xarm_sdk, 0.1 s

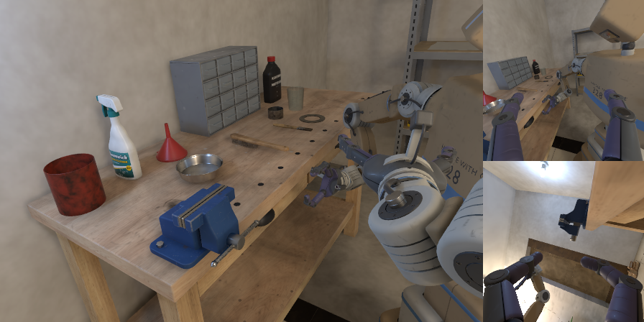R 348 -272 175, 80 53 30, 32 5 -95, 57, tips 0 -41 142, 0 33 133. L 341 71 437, -46 -89 -7, -88 46 -9, 126, tips 0 75 146, 0 -74 147. Camera 631 494 656, -12 -89 -43, -98 17 -8
right.set_servo_cartesian([348.1, -272.3, 174.6, -72.6, -7.4, -58.9])
right.set_gripper_position(386)
right.move_thumb(0.0, -40.8, 141.9)
right.move_index(0.0, 33.1, 133.1)
left.set_servo_cartesian([341.4, 70.8, 437.2, -129.0, -83.5, -168.4])
left.set_gripper_position(850)
left.move_thumb(0.0, 74.6, 146.0)
left.move_index(0.0, -74.1, 146.5)

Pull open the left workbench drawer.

right.set_servo_cartesian([359.5, -251.5, 146.7, -68.7, 6.9, -58.5])
right.set_gripper_position(322)
right.move_thumb(0.0, -30.8, 132.0)
right.move_index(0.0, 32.1, 133.1)
left.set_servo_cartesian([341.5, 71.0, 436.9, -128.6, -83.5, -168.8])
